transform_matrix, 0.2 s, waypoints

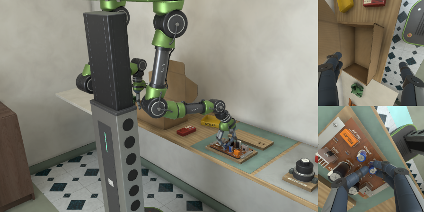R 362 -316 872, -4 3 -100, -86 51 5, 10, tips 0 -13 144, 12 13 146, -12 15 146. L 263 229 1023, 50 3 -87, -87 -4 -50, 126, tips 0 75 145, 12 -74 147, -12 -74 147. Base. Camera -881 -1316 1721, 58 73 -36, 77 -64 -5
right matrix: -0.511 -0.859 -0.038 0.362 -0.860 0.510 0.034 -0.316 -0.010 0.051 -0.999 0.872; gripper: 0.010; thumb: 0.000 -0.013 0.144; index: 0.012 0.013 0.146; middle: -0.012 0.015 0.146
left matrix: 0.048 -0.867 0.495 0.263 -0.999 -0.041 0.025 0.229 -0.001 -0.496 -0.868 1.023; gripper: 0.126; thumb: 0.000 0.075 0.145; index: 0.012 -0.074 0.147; middle: -0.012 -0.074 0.147
base: 0.000 0.000 0.000

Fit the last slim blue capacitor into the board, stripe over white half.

right matrix: -0.510 -0.860 -0.037 0.362 -0.860 0.509 0.032 -0.316 -0.009 0.048 -0.999 0.905; gripper: 0.020; thumb: 0.000 -0.021 0.143; index: 0.012 0.022 0.146; middle: -0.012 0.024 0.146
left matrix: 0.048 -0.867 0.496 0.263 -0.999 -0.042 0.025 0.229 -0.001 -0.497 -0.868 1.023
